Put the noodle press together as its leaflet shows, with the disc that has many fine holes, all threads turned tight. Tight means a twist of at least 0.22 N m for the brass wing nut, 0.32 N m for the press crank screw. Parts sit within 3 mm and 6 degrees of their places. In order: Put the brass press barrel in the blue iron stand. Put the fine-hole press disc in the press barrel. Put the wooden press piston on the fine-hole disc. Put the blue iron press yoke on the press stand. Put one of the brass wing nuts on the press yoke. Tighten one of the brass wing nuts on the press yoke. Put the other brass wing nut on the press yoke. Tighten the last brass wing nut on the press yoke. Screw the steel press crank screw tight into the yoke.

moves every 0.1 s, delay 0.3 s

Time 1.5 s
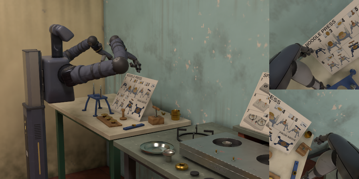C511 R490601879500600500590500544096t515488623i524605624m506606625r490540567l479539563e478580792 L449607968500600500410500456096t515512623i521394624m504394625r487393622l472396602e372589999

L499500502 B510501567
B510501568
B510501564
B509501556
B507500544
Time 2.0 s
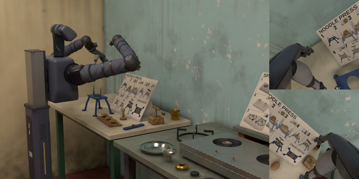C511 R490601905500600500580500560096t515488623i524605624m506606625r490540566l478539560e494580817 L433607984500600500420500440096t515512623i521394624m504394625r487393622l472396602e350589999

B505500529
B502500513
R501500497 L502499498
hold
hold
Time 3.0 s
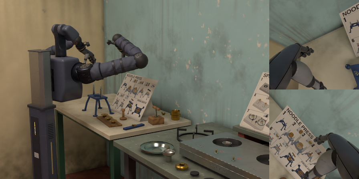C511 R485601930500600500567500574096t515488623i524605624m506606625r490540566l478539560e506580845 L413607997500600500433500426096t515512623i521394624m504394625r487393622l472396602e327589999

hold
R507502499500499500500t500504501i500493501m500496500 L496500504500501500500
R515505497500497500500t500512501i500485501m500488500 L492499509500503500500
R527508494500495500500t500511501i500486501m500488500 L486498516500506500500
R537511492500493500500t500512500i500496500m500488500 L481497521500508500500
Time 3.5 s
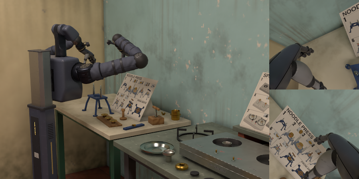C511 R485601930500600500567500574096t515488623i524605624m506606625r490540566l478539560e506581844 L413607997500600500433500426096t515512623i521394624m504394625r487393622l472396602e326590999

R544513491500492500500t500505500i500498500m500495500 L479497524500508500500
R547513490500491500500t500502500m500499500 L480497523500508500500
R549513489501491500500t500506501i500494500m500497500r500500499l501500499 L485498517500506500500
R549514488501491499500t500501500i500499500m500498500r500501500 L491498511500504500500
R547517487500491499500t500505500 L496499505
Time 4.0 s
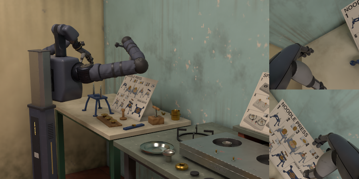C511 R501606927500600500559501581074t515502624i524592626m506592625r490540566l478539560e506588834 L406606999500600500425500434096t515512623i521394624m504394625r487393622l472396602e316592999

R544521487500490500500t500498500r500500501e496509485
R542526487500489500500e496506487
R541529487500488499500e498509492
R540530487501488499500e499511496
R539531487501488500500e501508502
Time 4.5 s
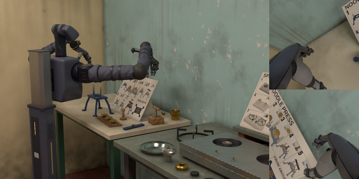C511 R526614920499600500544501590069t515506625i524590626m506590625r490541566l479539559e504594825 L401605999500600500421500439096t515512623i521394624m504394625r487393622l472396602e310594999

R538532487500487500500
R537533488500487499500
R536535489500487499500
R534535489500488499500
R529535490500489499500
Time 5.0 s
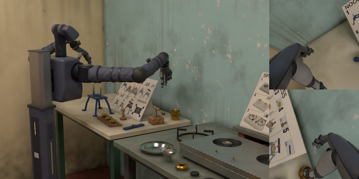C511 R548631913499600500522500597071t515503625i524590626m506590625r490540566l479539559e504599824 L401605999500600500421500439096t515512623i521394624m504394625r487393622l472396602e310594999

R524533491500491499500
R514526495500495500500
R505517499500498500500
R500508500
hold
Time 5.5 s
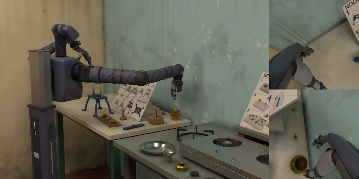C511 R566651907500600500501500600071t515503625i524590626m506590625r490540566l479539559e507606836 L401605999500600500421500439096t515512623i521394624m504394625r487393622l472396602e310594999

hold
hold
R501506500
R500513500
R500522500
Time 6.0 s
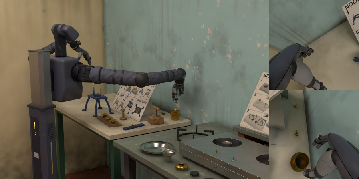C511 R566654907500600500500500600071t515503625i524590626m506590625r490540566l479539559e507607836 L401605999500600500421500439096t515512623i521394624m504394625r487393622l472396602e310594999

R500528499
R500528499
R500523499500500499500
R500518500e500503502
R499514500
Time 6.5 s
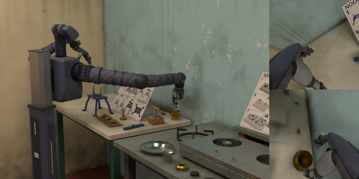C511 R566663907500600500500500600071t515503625i524590626m506590625r490540566l479539559e506611837 L401605999500600500421500439096t515512623i521394624m504394625r487393622l472396602e310594999

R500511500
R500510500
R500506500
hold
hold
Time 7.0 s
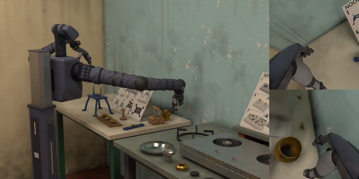C511 R566673907500600500500500600071t515503625i524590626m506590625r490540566l479539559e506614838 L401605999500600500421500439096t515512623i521394624m504394625r487393622l472396602e310594999

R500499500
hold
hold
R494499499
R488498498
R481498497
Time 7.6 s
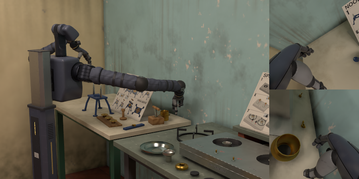C511 R566674907500600500500500600071t515503625i524590626m506590625r490540566l479539559e506614838 L401605999500600500421500439096t515512623i521394624m504394625r487393622l472396602e310594999

R477497497
R476498497
R477499497500500501500
R480501497
R484502498
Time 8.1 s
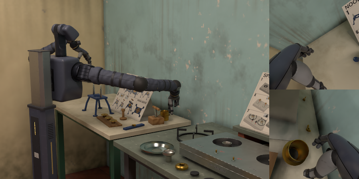C511 R556673906501600500500500600071t515503625i524590626m506590625r490540566l479539559e504612827 L401605999500600500421500439096t515512623i521394624m504394625r487393622l472396602e310594999

R487502498
R489502498
R494501499
hold
hold
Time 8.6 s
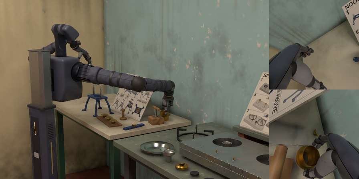C511 R548674905500600500500500600071t515503625i524590626m506590625r490540566l479539559e502611821 L401605999500600500421500439096t515512623i521394624m504394625r487393622l472396602e310594999

Rt500507500i500493500m500492500
Rt500510500i500489500m500488500
Rt500510500i500489500m500488500
Rt500509500i500496500m500495500
Rt500498500m500499500
Rt500507499i500496499m500496499r500500499l500500499
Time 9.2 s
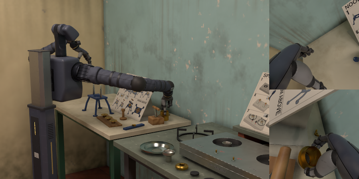C511 R547674904500600500500500600056t515510625i524582626m506581625r490540566l479539559e502611820 L401605999500600500421500439096t515512623i521394624m504394625r487393622l472396602e310594999

Rt501516498i499491499m500491498r500500497l500500498
Rt501524496i499488499m500487497l501500497
Ri499489499r500500497
Rt501525495i499486498m500486496r500500497l501501497
R500496500r500500497
R500489500r500500497l500500498
R500476499r500500497l500500498
R500464497500501500500
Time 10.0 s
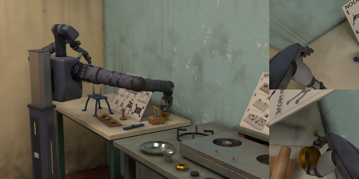C511 R547674905500600500500500600051t515513624i524579626m506579625r490540562l479539556e502611821 L401605999500600500421500439096t515512623i521394624m504394625r487393622l472396602e310594999

R499455494500503500500m500486497r500501497l500501498
R499449490500505500500
R498447487500506500500
R497447485500507500500r500501499l500501499
R493448485500508500500
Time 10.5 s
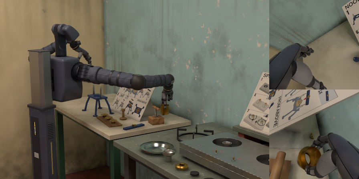C511 R548661903500600500502500600050t515513624i524578626m506578625r490540558l479540553e501607818 L401605999500600500421500439096t515512623i521394624m504394625r487393622l472396602e310594999

R489448486500509500500
R482450489500509500500t502525496r499501499
R475453494500509500500
R467461501500508500500
R459470510500506501500t502524496i498488498m500487497r500501499
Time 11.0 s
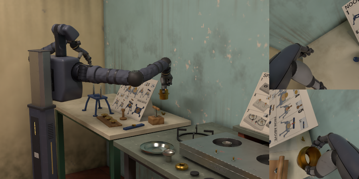C511 R545633895500600500516500599050t515513624i524578626m506578626r490541557l478541551e497601809 L401605999500600500421500439096t515512623i521394624m504394625r487393622l472396602e310594999

R454479517500504501500
R453486523e504495507 Le500500499
R453491525
R453493527
R454494528
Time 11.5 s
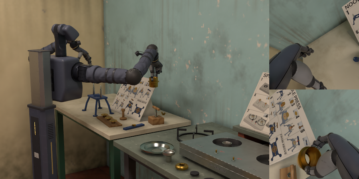C511 R526614898500600500529500596050t515512624i524578625m506578626r490542556l478541551e495598806 L401605999500600500421500439096t515512623i521394624m504394625r487393622l472396602e310594999

R454495529
R455495529
R455494529e513489537
R455492530
R456491530
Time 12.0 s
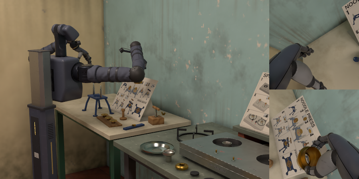C511 R498611914500600500529500596051t515512624i524578625m506578626r490543556l478541551e502595820 L401605999500600500421500439096t515512623i521394624m504394625r487393622l472396602e310594999

R456489530t502523496m500488496
R457487530
R457486530m500488497
R458485530t501525496e494476553
R458485530500501500500e489473552
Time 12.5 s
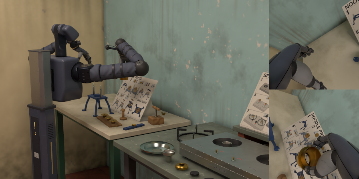C511 R477607929500600500529500596051t516512624i524578625m506578626r490543556l478541551e507590840 L401605999500600500421500439096t515512623i521394624m504394625r487393622l472396602e310594999

R457486529
R457491530500501500500
R457498531500502500500
R460509529
R465523525501501500500
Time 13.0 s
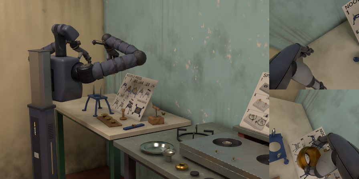C511 R452600947500600500530500595051t516512625i524578625m506578626r490543556l478541551e501575875 L401605999500600500421500439096t515512623i521394624m504394625r487393622l472396602e310594999

R472536520501501501500
R480545514e490515523
R488549508500501500500
R493551504
R496548503
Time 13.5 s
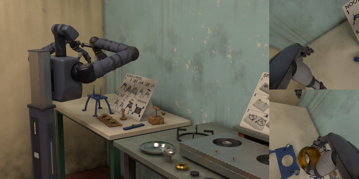C511 R434609960500600500532500595051t516512625i524578625m506578626r490543556l478541551e493575892 L401605999500600500421500439096t515512623i521394624m504394625r487393622l472396602e310594999

R497541501
R499530500
R499520499
R500511499
Rt500524496
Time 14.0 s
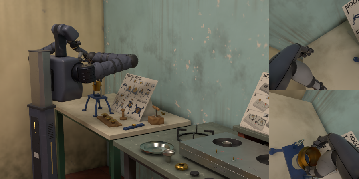C511 R430635963500600499533501594051t516512625i524578625m506578626r490543556l478541551e492588899 L401605999500600500421500439096t515512623i521394624m504394625r487393622l472396602e310594999

hold
hold
hold
hold
Lr500502500
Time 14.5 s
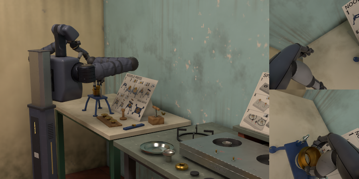C511 R430641963500600500533500594051t515512624i524578625m506578626r490543556l478541551e492592899 L401605999500600500421500439096t515512623i521394624m504394625r487393622l472396602e310594999

Li501500500m501500500r500520501l501508504
Li502500500r501552487l503537506
Lm502500500r502563458l507561486
Li502500500r502544447l506556457
Lr502516459l505528452
Lr501502485l501504470
Lr500500498l500499493
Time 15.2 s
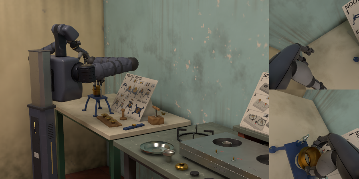C511 R430641963500600500533500594051t515512624i524578625m506578626r490543556l478541551e492592899 L401605999500600500421500439096t515512623i523395624m505394625r488444609l473433608e310594999

Lt500496501i500507501m500504500r500500497l500500498
R500501500 Lt500488501i500515501m500512500l500500498
R500503501e500498500 Lt500489501i500514501m500512500
R500504501 Lt500487500i500511500m500512500
R500504501 Lt500488500i500511500m500512500
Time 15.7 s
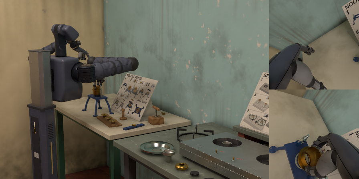C511 R430641963500600500533500594051t515512624i524578625m506578626r490543556l478541551e492592899 L401605999500600500421500439096t515512623i524396625m506394625r490460569l479461562e310594999

R500505500 Lt500487500i500511500m500512500
R500504500 Lt500486500i500511500m500512500
R500504499 Lt500488500i500512500m500512500
R500504499 Lt500490500i500505500m500512500
R500504500 Lt500492500i500506500m500505500
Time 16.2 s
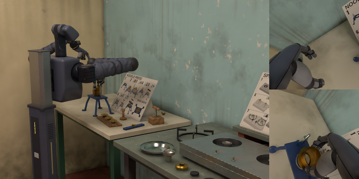C511 R430644963500600500533500594051t515512624i524578625m506578626r490543556l478541551e492593899 L401605999500600500421500439058t515490624i524419626m506416625r490460566l479461559e310594999

R500504500 Lt500498500i500503500m500505500
R500504500 Lt500497500
R500504499 Lt500496499i500504499m500504499r500500499
R500505499 Lt500498500i500501500m500501500
R500505499
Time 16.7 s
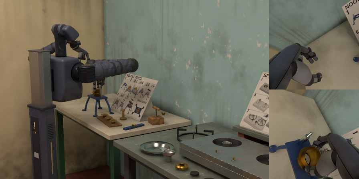C511 R430647963500600500533500594051t515512624i524578625m506578626r490543556l478541551e492595899 L401605999500600500421500439034t515478624i524429626m506428625r490460566l479461559e310594999

R500504500
R500503500
R500504500
R500504500
R500504500
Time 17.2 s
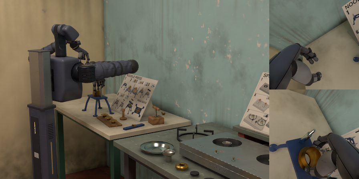C511 R430650963500600500533500594051t515512624i524578625m506578626r490543556l478541551e492597899 L401605999500600500421500439031t515476624i524431626m506430625r490460566l479461559e310594999

R499503499
R500502499
hold
hold
R500501500t501512499i499494499m500493498
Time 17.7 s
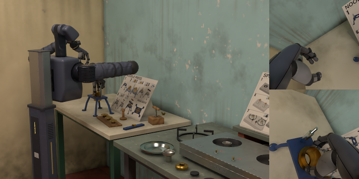C511 R430652963500600500533500594050t515512624i524578625m506578626r490543556l478541551e492598899 L401605999500600500421500439031t515476624i524430626m506430625r490460566l479461559e310594999

Rt500499500i500499500m500499500
Rt500499500i500502500m500502500
Rt500498500i500503500m500503500
Rt500497500i500504500m500504500 L500500500
Rt500493500i500508500m500508500r500499502l500499502
Rt500494500i500508500m500508500r500498506l500499504
Rt500497500r500499504l500499503
Rr500499503l501499505
